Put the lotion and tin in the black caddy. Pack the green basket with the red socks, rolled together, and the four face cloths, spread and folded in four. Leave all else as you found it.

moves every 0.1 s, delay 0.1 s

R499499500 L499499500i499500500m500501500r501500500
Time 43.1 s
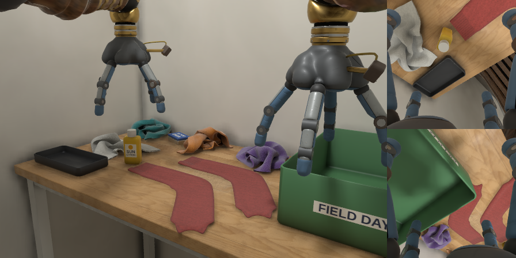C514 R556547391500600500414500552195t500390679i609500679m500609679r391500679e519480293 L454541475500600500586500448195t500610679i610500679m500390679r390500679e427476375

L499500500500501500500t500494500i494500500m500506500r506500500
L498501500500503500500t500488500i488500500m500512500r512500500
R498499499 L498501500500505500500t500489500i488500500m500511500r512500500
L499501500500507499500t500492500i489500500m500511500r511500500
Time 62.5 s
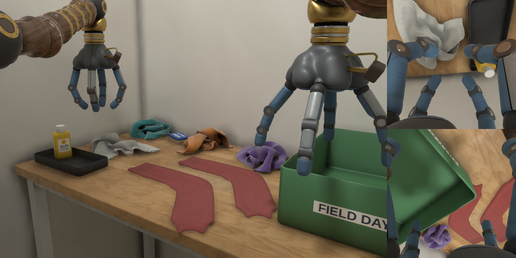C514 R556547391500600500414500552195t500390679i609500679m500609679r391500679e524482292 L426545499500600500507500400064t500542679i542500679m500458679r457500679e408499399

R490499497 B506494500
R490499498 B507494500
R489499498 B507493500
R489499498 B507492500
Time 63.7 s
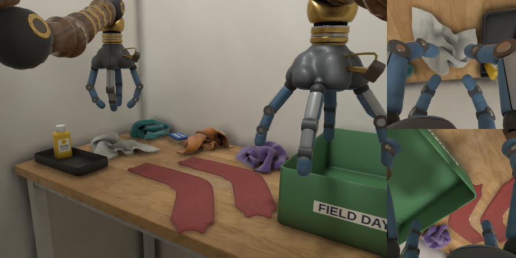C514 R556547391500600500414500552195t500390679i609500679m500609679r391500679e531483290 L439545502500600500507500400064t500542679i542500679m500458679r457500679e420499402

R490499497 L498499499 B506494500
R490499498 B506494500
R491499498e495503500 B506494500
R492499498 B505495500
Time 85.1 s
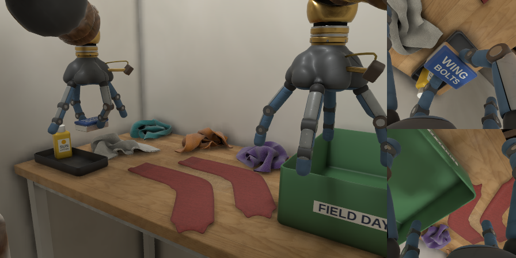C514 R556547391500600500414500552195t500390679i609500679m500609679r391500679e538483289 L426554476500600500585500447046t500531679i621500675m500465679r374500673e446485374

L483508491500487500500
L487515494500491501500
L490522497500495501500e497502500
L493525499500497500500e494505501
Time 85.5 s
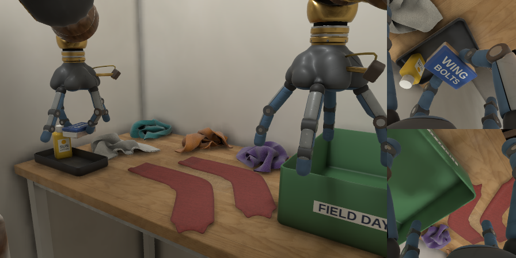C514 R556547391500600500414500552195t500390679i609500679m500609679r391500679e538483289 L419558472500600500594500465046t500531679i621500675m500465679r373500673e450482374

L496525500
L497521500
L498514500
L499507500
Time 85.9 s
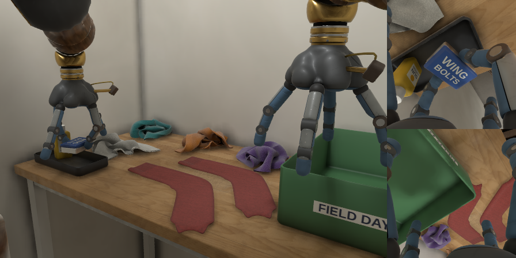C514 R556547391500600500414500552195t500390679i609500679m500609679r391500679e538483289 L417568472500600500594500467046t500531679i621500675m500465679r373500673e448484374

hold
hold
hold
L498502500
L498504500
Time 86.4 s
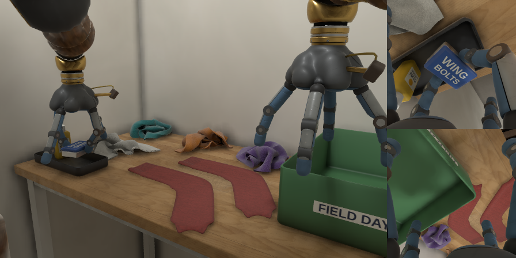C514 R556547391500600500414500552195t500390679i609500679m500609679r391500679e538483289 L417571472500600500594500467046t500531679i621500675m500465679r373500673e447484375

L498507500
L497509500
L497510500
L497510500
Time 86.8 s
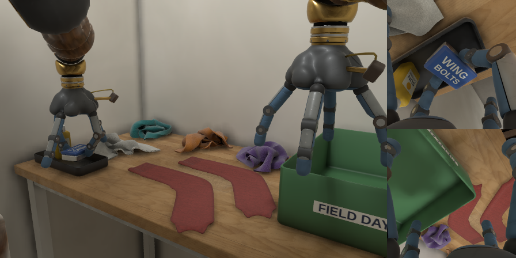C514 R556547391500600500414500552195t500390679i609500679m500609679r391500679e538483289 L417574472500600500594500467046t500531679i621500675m500465679r373500673e447485375

L498508500e495504500
L498505500
hold
hold
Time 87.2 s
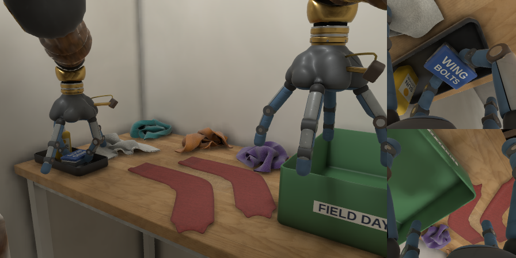C514 R556547391500600500414500552195t500390679i609500679m500609679r391500679e538483289 L416578473500600500594500467046t500531679i621500675m500465679r373500673e445486375

L499500500
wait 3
L499501499
L499504499
L499505500
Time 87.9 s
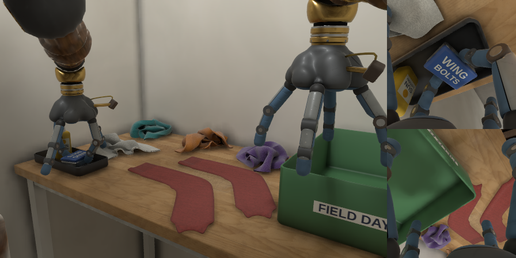C514 R556547391500600500414500552195t500390679i609500679m500609679r391500679e538483289 L416579473500600500594500467046t500531679i621500675m500465679r373500673e445486376

L498504500
hold
hold
L499500500
hold
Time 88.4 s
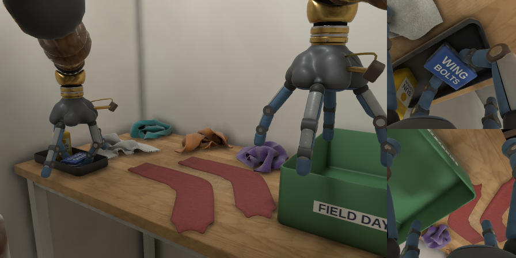C514 R556547391500600500414500552195t500390679i609500679m500609679r391500679e538483289 L416581473500600500594500467046t500531679i621500675m500465679r373500673e445486376

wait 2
Lt500488494i502500498m500520491r495500497
L499500499t500496497i511500493m500510495r495500496
Lt500505500i519500487m500499499r489500491
Lt500507500i521500485m500495500
Lt500506501i515500489m500494501r486500489
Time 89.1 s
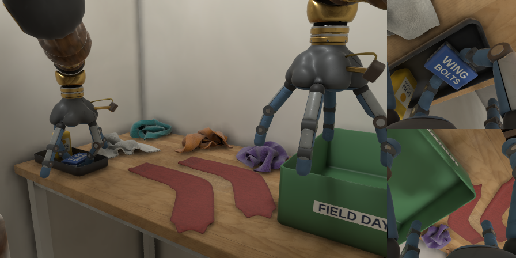C514 R556547391500600500414500552195t500390679i609500679m500609679r391500679e538483289 L416581473500600500594500467048t500534679i631500669m500466678r368500669e445486376

Lt500504500
Lt500501500m500499500
hold
Li502500498
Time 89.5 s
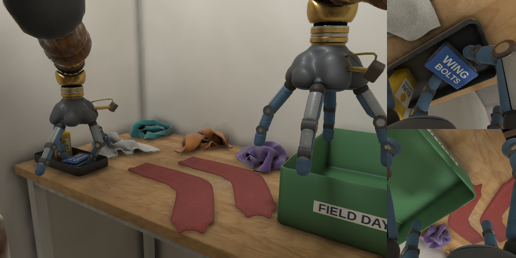C514 R556547391500600500414500552195t500390679i609500679m500609679r391500679e538483289 L416581473500600500594500467059t500539679i644500659m500461679r355500658e445486376

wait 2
L499495500
L499489500
L499483499
L500478499
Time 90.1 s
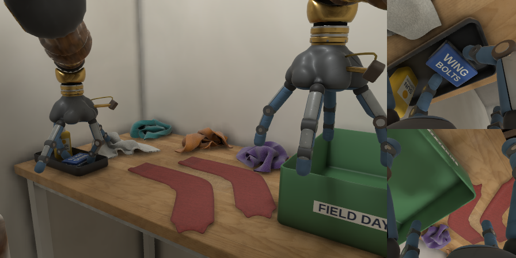C514 R556547391500600500414500552195t500390679i609500679m500609679r391500679e538483289 L416578473500600500594500467059t500539679i644500659m500461679r355500658e445486376

L501474499e504496497
L502472498e504496496
L504472497e506494496
L505473497e507493497
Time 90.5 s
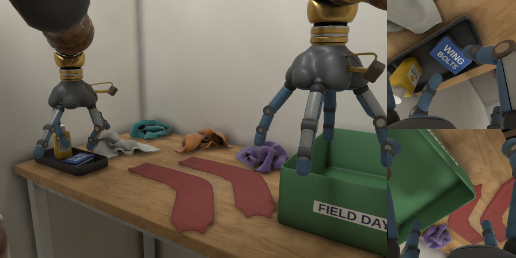C514 R556547391500600500414500552195t500390679i609500679m500609679r391500679e538483289 L417567472500600501594500467059t500539679i644500659m500461679r355500658e448483374

L505474497e506493497
L504477497
L503483498
L501488499
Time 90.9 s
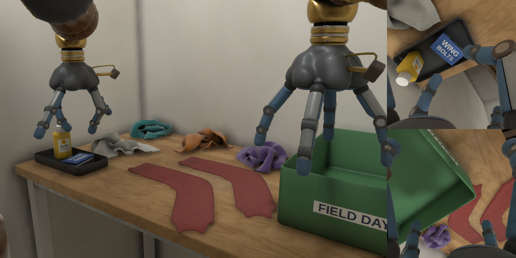C514 R556547391500600500414500552195t500390679i609500679m500609679r391500679e538483289 L419557471500600501594500467059t500539679i644500659m500461679r355500658e450480372

L500493499
hold
L499500500
hold
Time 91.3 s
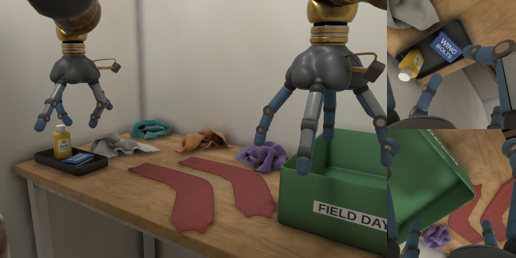C514 R556547391500600500414500552195t500390679i609500679m500609679r391500679e538483289 L420552471500600500594500467059t500539679i644500659m500461679r355500658e452479372

hold
Ri506500498r494500498
Ri516500493r484500493
Ri524500488r476500488
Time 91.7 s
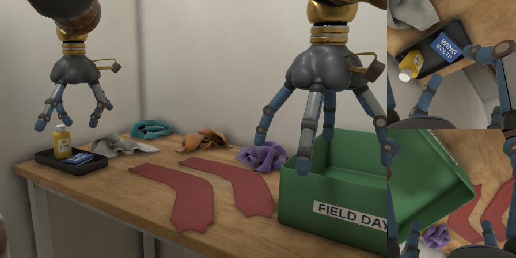C514 R556547391500600500414500552195t500390679i613500678m500609679r387500678e538483289 L420552471500600500594500467059t500539679i644500659m500461679r355500658e452479372

Ri528500483r472500483
Ri519500487r481500487
Ri512500490r488500490
hold
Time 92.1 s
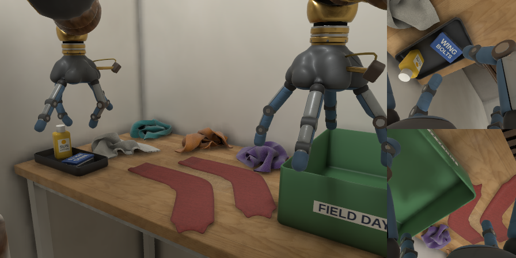C514 R556547391500600500414500552195t500390679i641500662m500609679r359500662e538483289 L420552471500600500594500467059t500539679i644500659m500461679r355500658e452479372

hold
R497499501t500503500m500498500e504497501 L502500500t500497500i502500498m500502500
R495499502500501500500t500508500m500492500e509495501 L506500500500501500500t500495500m500505500
R494499504500502500500t500512500m500488500e510495502 L510500501500502500500t500495500
R493499505500503500500t500510500m500489500e509496504 L513500501t500495500m500505500
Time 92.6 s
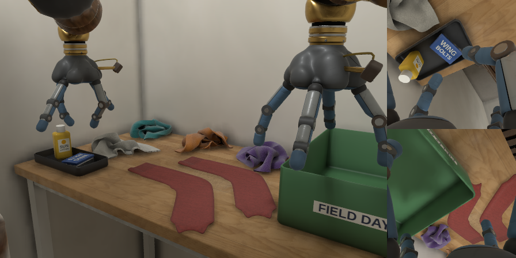C514 R555547392500600500415500552192t500394679i642500661m500606679r358500661e540482289 L422552471500600500594500466054t500537679i644500660m500463679r355500658e452479371

R492498506500503500500t500507500m500489500e509496505 L516500501500502500500t500495500m500505500
R493499507500503500500t500505500m500489500e508497505 L519501501t500499500m500502500
R494500507500504500500t500505500m500489500e508497506 L520501501500502500500t500495498i501500499m500508497r502500501
R493501507500504500500t500506500m500489500e508497506 L520500501500503500500t500499500i503500497m500502500r499500499
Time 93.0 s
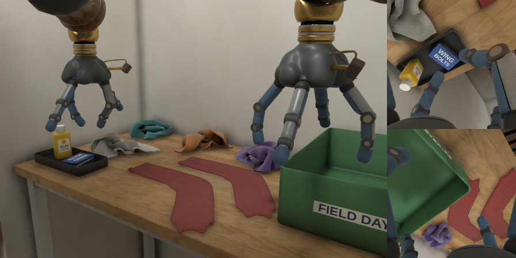C514 R551546395500600500417500556165t500406679i642500661m500591679r358500661e543480291 L428553472500600500593500464043t500531679i643500660m500468679r355500658e453478370

R494500506500503500500t500507500m500489500e509497505 L520500501t500496499i502500498m500505498r501500500
R495500506500503500500t500508500m500489500e509497505 L521500501501502500500t500492497i499500501m500510496r505500505
R504502499500500500500t500508500m500489500e500500500 L503499499500500500500t500501501i505500496m500499501r499500499 B500500500
Rt500508500m500489500 Li505500496
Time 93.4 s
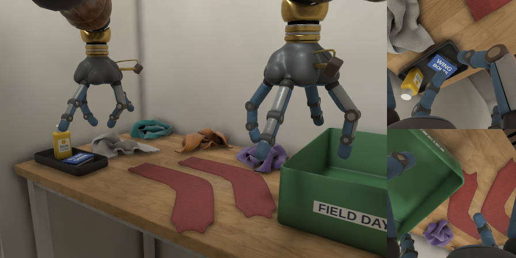C514 R547546398501600500421501561142t500415679i642500661m500577679r358500661e546479294 L436553473500600500592500460031t500526677i642500661m500475676r356500659e454477370

Rt500508500m500488500 L499500498
Rt500508500m500488500 Lm500497501r495500496
R502500496t500508500m500488500 Lr495500496
R502501498t500509500m500487500
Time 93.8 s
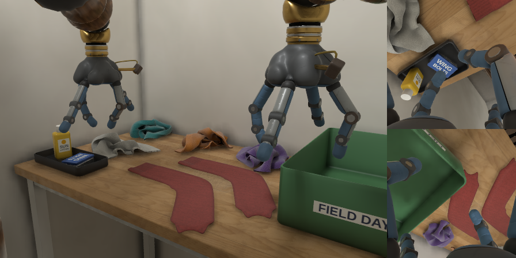C514 R548546398500600499420501560118t500425679i642500661m500563679r358500661e546480294 L435553473500600499592499461039t500530679i646500658m500471679r358500661e454477370

Rt500511500m500487500e494505502
Rt500512500m500487500e488510502
Rt500512500m500487500e487511502
Rt500513500m500487500
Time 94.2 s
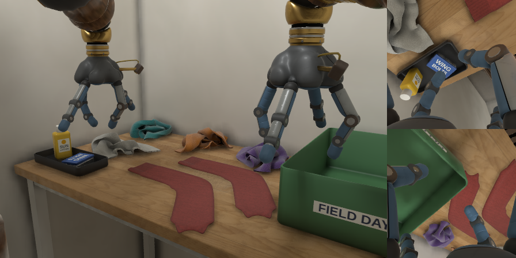C514 R549547397500600500420500560089t500438679i642500661m500548679r358500661e543482294 L436553472500600499592500461040t500530679i646500657m500470679r354500658e454477370

R495497501t500513499m500487499 L495500501500500500500
Rt500513499m500493499
Rt500513500m500494500
Rt500511500m500497500
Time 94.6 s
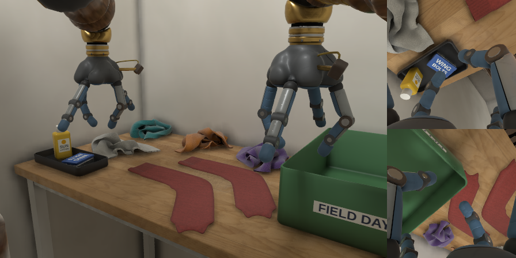C514 R548547398500600500420500560061t500453679i642500661m500534679r358500661e541483294 L435553472500600500592500461040t500530679i646500657m500470679r354500658e453477370

Rt500511500
Rt500505498i503500498m500490496r497500498
Rt500502500i504500496m500499500r496500496e497503501
Rt500502499i503500497m500496498r497500497e488509502
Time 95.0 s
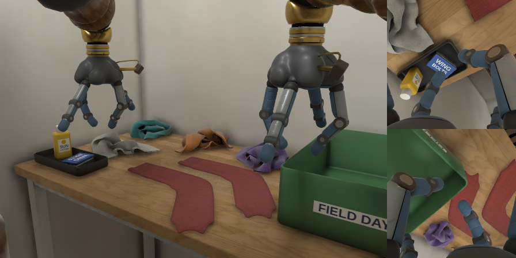C514 R549547397500600500420500560040t500469678i643500660m500528678r357500660e541483294 L435553472499600500592500461040t500530679i646500657m500470679r354500658e453477370

Rt500509497i497500503m500490495r503500503e481514504
R498499500t500501501i501500499m500503501r499500499e479515505
Rt500501500i499500501m500500501r501500501e485511504
Rt500496502i502500498m500508504r498500498
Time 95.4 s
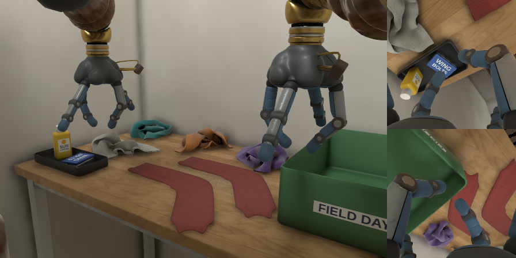C514 R548547398500600500420500560028t500474677i644500660m500521675r356500660e534488295 L435553472500600500592500461040t500530679i646500657m500470679r354500658e453477370

Rt500498501
hold
Ri501500499r499500499
hold
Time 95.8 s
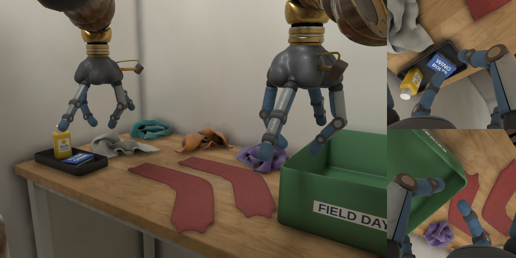C514 R548547398500600500420500560039t500470679i646500658m500529679r354500658e533489296 L435553472499600500592500461040t500530679i646500657m500470679r354500658e453477370

hold
R499496500 L499496500
R499490499e499492501 L499490500e500491500
R499483499e499483500 L499483500e500482500
R498477500e500479501 L498478499e501478500
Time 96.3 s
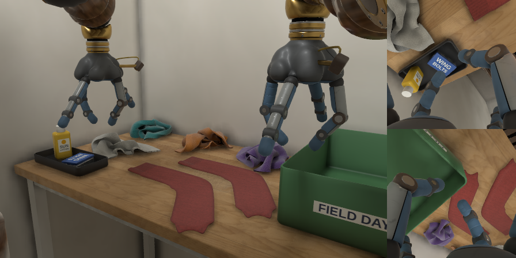C514 R549543397500600500420500560039t500470679i646500657m500529679r354500657e533488296 L435550472499600500592500461040t500530679i646500657m500470679r354500658e453475370

R498474500e502480502 L498475499e501478500
R498475500e501480501 L499476500e501479500
R499479500e500480501 L499479500e500480501
R499480499e500480500 L499480500e500480501
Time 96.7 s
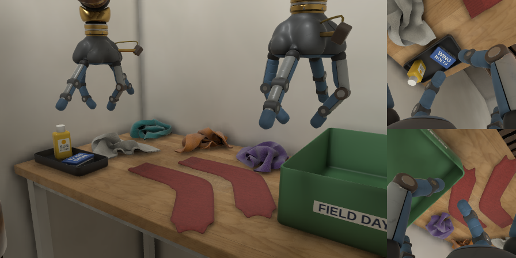C514 R548533398500600500420500560039t500470679i646500657m500529679r354500657e533479296 L435539472500600500592500461040t500530679i646500657m500470679r354500658e454466370

R498479499e501480500 L499480500e501480500
R498480500e500481500 L498482499e500480500
R498480500e500480501 L498481499e500480500
R498481499e500480500 L498481500e500480500
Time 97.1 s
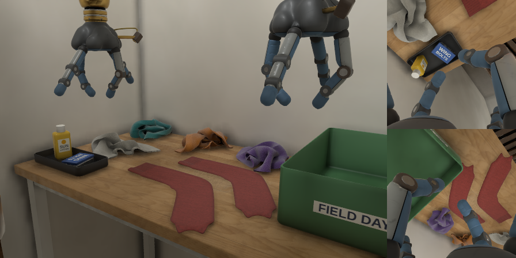C514 R548524398500600500420500560039t500470679i646500657m500529679r354500657e533470296 L435531472500600500592500461040t500530679i646500657m500470679r354500658e454457370

R499485499e499481500 L499485500e499481500
R499492500e499488500 L499493500e499489500
hold
hold
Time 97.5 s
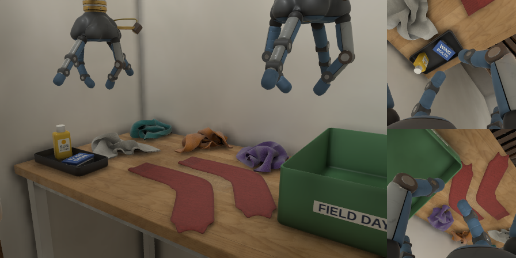C514 R548519398500600500420500560039t500470679i646500657m500529679r354500657e532462296 L435526472499600500592500461040t500530679i646500657m500470679r354500657e453449370

hold
hold
L498499499
hold
R499499501
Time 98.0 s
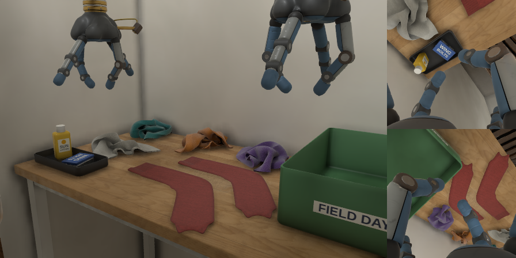C514 R548519398500600500420500560039t500470679i646500657m500529679r354500657e532462296 L435526472499600500592500461040t500530679i646500657m500470679r354500657e453449370

R499498503
R499498505501500499500
R499497508
R499497510501500499500
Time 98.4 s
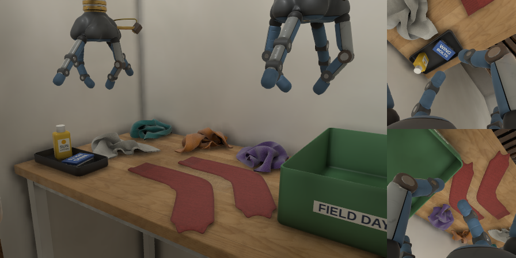C514 R549519399501600500420500560039t500470679i646500657m500529679r354500657e533462297 L435526472500600500592500461040t500530679i646500657m500470679r354500657e453449370

R499496512502500499500
R499496513
R498496515502501499500
R498495517502501499500
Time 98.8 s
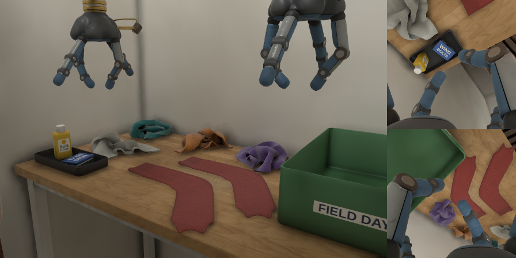C514 R549518404501600502420500560039t500470679i646500657m500529679r354500657e533464301 L435526472499600500592500461040t500530679i646500657m500470679r354500657e453449370

R497494519502500499500
R496495521503500499500
R496495522503501499500
R495494523503501499500
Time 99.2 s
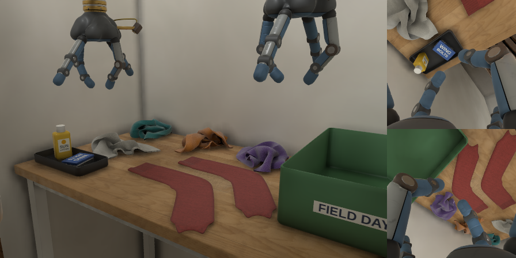C514 R548516413502600505421499561039t500470679i646500657m500529679r354500657e534466308 L435526472499600500592500461040t500530679i646500657m500470679r354500657e453449370

R493494523503501499500
R491494524503501499500
R491494525503501500500
R489494526503501500500
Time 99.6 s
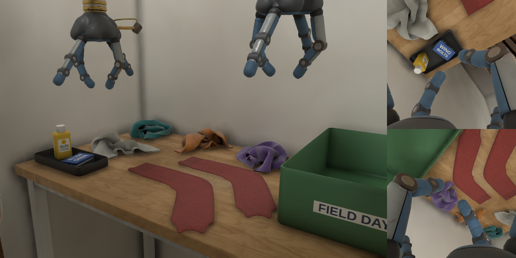C514 R546514424503600509422497562039t500470679i646500657m500529679r354500657e534468317 L435526472499600500592500461040t500530679i646500657m500470679r354500657e453449370

R487495525503501500500e492507522
R485495525503502500500e489508522
R483496525503502501500e490507522
R482497524503501501500e489507521
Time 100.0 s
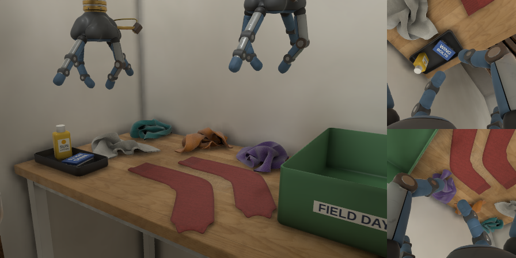C514 R541512436502599512423494564039t500470679i646500657m500529679r354500657e531471328 L435526472499600500592500461040t500530679i646500657m500470679r354500658e453449370

R481497523503501501500e488507521
R478498522502502502500e486506520
R477499520502502502500e485506520
R476501519502502502500e483506518
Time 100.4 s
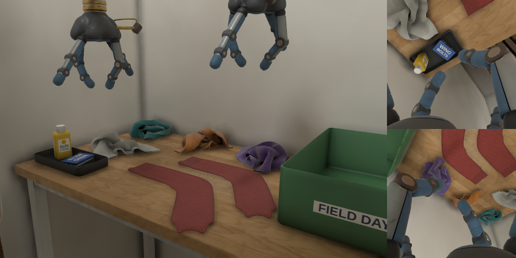C514 R533511447499599515425490565039t500470679i646500657m500529679r354500657e525474338 L435526472499600500592500461040t500530679i646500657m500470679r354500657e453449370

R475502517501502503500e482506517
R474501515501502503500e481506516
R475502513501502502500e480506514
R477503512501503502500e479505512
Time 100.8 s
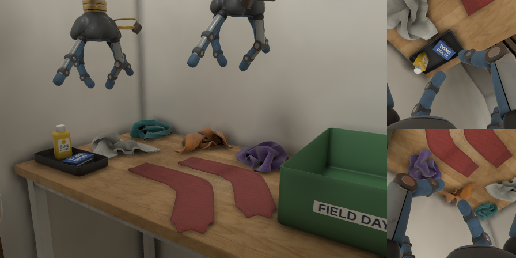C514 R522512455495599516428485568039t500470679i646500657m500529679r354500657e517477346 L435526472499600500592500461040t500530679i646500657m500470679r354500658e453449370

R479503510501503503500e479505511
R483503508501503502500e478505509
R487503506501503501500e478504507
R491503504501503501500e478504505
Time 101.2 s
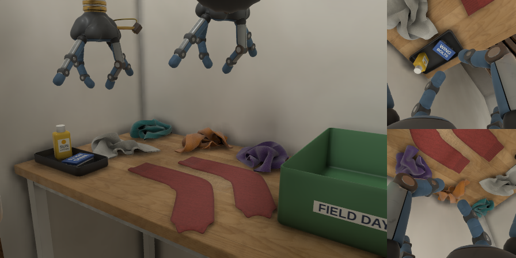C514 R514513460492598517431482571039t500470679i646500657m500529679r354500657e508479350 L435526472499600500592500461040t500530679i646500657m500470679r354500658e453449370

R495503501502504501500e478504502
R499504498501505500500e479504500
R503506495500505500500e480503499
R504509492500504500500e481503497
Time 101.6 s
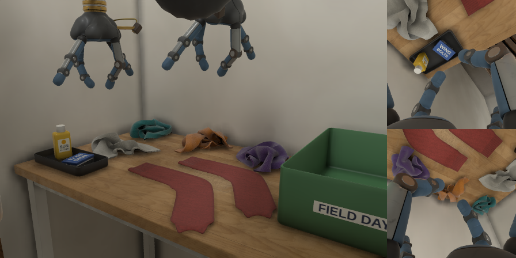C514 R512515461491598519436480575039t500470679i646500657m500529679r354500657e497481351 L435526472500600500592500461040t500530679i646500657m500470679r354500658e453449370

R505510489500504499500e483502494
R505512486499504499500e484502493
R505513484498504499500e485501494
R505514482497504499500
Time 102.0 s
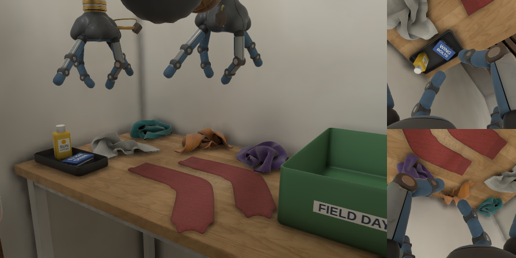C514 R514519457492598519441480578039t500470679i646500657m500529679r354500657e488482349 L435526472500600500592500461040t500530679i646500657m500470679r354500658e453449370

R506514480496504499500
R506514478496503499500
R506514478496503498500e491501490
R505514478496503498500e494501489
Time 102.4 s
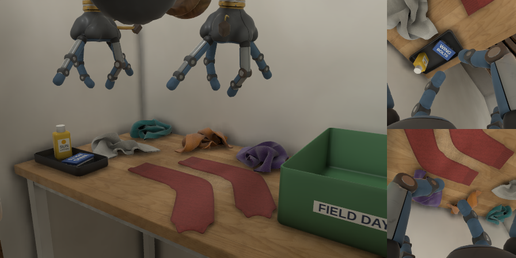C514 R518527447494599514445485582039t500470679i646500657m500529679r354500657e481483345 L435526472500600500592500461040t500530679i646500657m500470679r354500658e453449370

R506515475495503498500e494501488
R507514475496503498500e493500489
R507512478496502498500e495500491
R504511479496501499500e496500492
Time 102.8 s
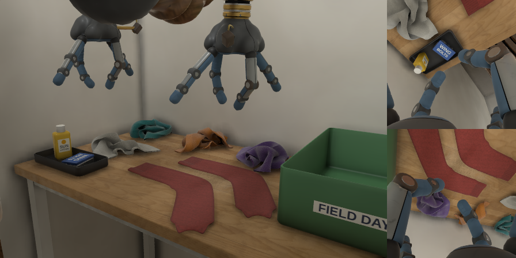C514 R521533437497600509449491585039t500470679i646500657m500529679r354500657e477483339 L435526472500600500592500461040t500530679i646500657m500470679r354500657e453449370

R504509481496502499500e497500493
R504507483497502498500e497500494
R504507485497501498500e497500494
R503505487e499499496
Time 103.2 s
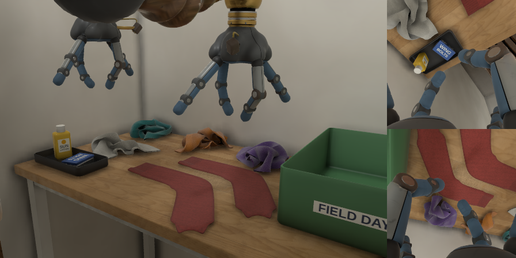C514 R524538428498600504451496587039t500470679i646500657m500529679r354500657e475483335 L435526472500600500592500461040t500530679i646500657m500470679r354500657e453449370

R502504489498501499500
R501503491498501499500
R500502494
R500501497
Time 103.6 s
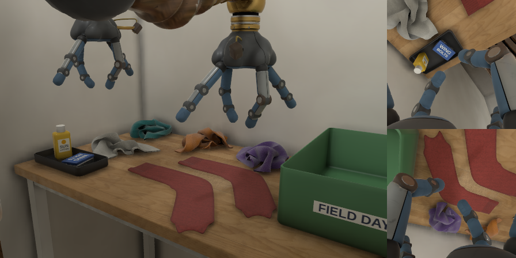C514 R526540423500600501452499588039t500470679i646500657m500529679r354500657e474483333 L435526472500600500592500461040t500530679i646500657m500470679r354500658e453449370

hold
hold
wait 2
R498498499
hold
